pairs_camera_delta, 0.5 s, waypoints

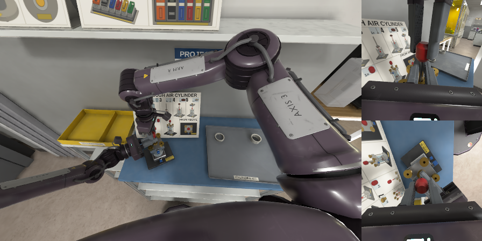R -134 64 567, 0 65 76, -12 76 -64, 27. L -131 89 599, 86 -36 36, 51 66 -56, 11. Base. Camera 704, 0 -65 -76

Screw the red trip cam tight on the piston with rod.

R: position x=+1 y=+0 z=+1 rotation rx=+0.0 ry=+28.7 rz=+33.6 grip=+15 | L: position x=-1 y=+0 z=+0 rotation rx=-0.1 ry=+0.1 rz=-0.1 grip=-11 | base forward=+0 left=+0 turn_left=+0.0
